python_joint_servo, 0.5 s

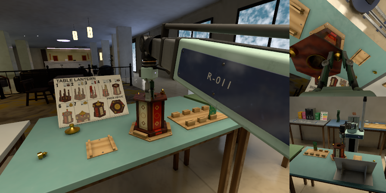R joints 7 103 68 68 0 -104 136, 625 -66 203, 0 0 -100, -61 80 0, 24. Torso joints 663. Camera 102 209 365, 87 -42 -26, -43 -90 -2
arm.servo_j([0.114, 1.804, 0.068, 0.068, -0.001, -1.808, 2.377])
arm.gripper.move(0.024)
torso.move(0.663)

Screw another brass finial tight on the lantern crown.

arm.servo_j([0.115, 1.806, 0.067, 0.067, 0.001, -1.806, 2.927])
arm.gripper.move(0.016)
